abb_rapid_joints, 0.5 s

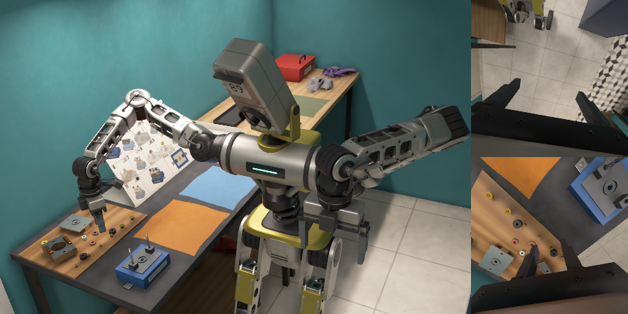R joints 31 112 -49 110 -77 69 -144, 283 -508 116, 0 0 -100, 54 84 0, 43. L joints -16 134 36 107 134 -89 37, 364 270 335, 0 0 -100, 0 100 0, 110. Torso joints 428. Base. Camera 1102 480 970, -76 -44 -47, -47 88 -7
T_ROB_R: MoveAbsJ [30.9,112.1,-48.8,109.9,-76.6,69.0,-144.1], vmax, fine, tool0;
T_ROB_R: g_MoveTo 42.7;
T_ROB_L: MoveAbsJ [-15.7,133.6,35.8,106.7,133.6,-89.3,36.6], vmax, fine, tool0;
T_ROB_L: g_MoveTo 110.0;
Set_torso [427.9];
Set_base [0.0,0.0,0.0];

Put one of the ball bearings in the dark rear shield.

T_ROB_R: MoveAbsJ [29.1,109.7,-54.8,97.4,-74.5,64.6,-141.5], vmax, fine, tool0;
T_ROB_R: g_MoveTo 38.7;
Set_base [-0.2,0.0,0.0];
